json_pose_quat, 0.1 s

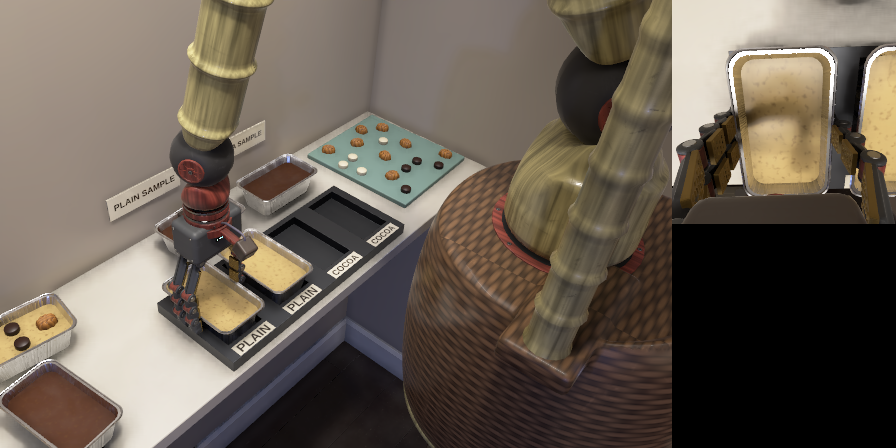R 453 217 40, 0 0 -100, 1 -100 0, 86. Base. Camera -101 669 796, 45 -62 -64, -77 -63 7
{"arm": {"position": [0.453, 0.217, 0.040], "rotation": [0.000, 1.000, 0.003, 0.001], "gripper": 0.086}, "base": [0.000, 0.000, 0.000]}

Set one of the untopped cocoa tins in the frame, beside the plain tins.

{"arm": {"rotation": [0.000, 1.000, 0.003, 0.002], "gripper": 0.097}}
